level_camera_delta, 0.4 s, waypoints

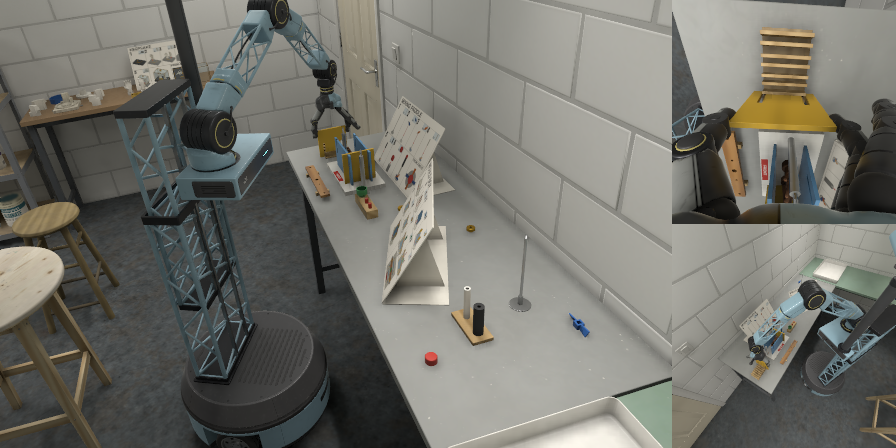R -118 910 2296, 0 100 0, 97 0 26, 126, tips 0 -77 177, 30 116 164, 0 72 178, -30 115 165. Base. Camera 1034, -6 52 85, 99 11 0

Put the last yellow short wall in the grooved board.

R500484500500500500485t500522502i500487508m500465500r500494505
